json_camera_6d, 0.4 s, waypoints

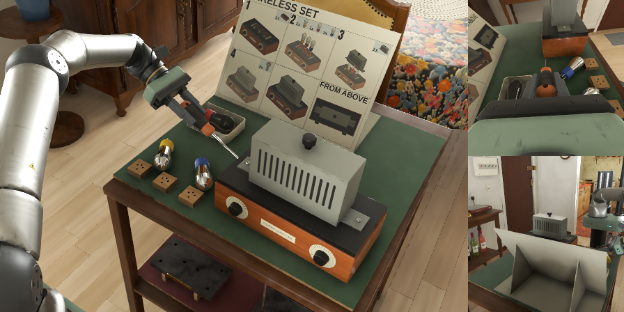R -90 -95 1141, 71 70 -4, -57 54 -62, 32. Camera 794, 3 -74 -67
{"arm": {"position": [-0.090, -0.095, 1.141], "rotation": [0.419, -0.465, -0.780, -0.565, 0.539, -0.625], "gripper": 0.032}}

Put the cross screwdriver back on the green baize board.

{"arm": {"position": [-0.096, -0.076, 1.165], "rotation": [0.419, -0.462, -0.781, -0.566, 0.539, -0.623], "gripper": 0.026}}
